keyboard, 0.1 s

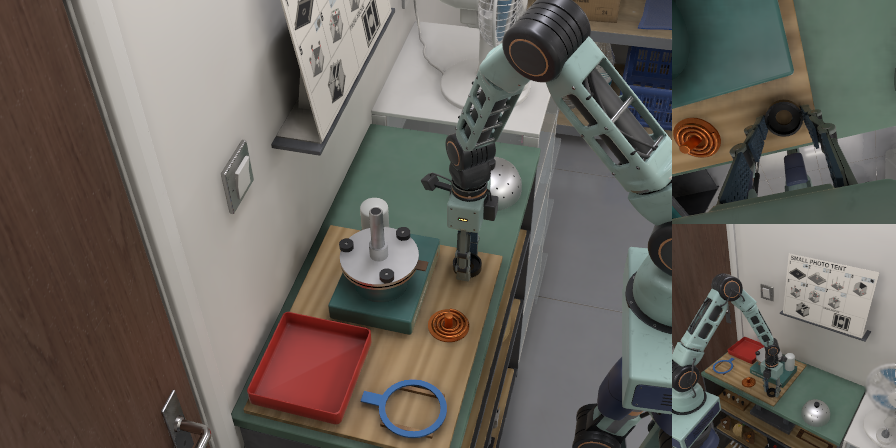R 147 1301 1207, 0 100 0, 32 0 95, 55. Base. Camera 2188, -6 70 71, 100 8 0

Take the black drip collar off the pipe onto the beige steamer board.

> f1 z19
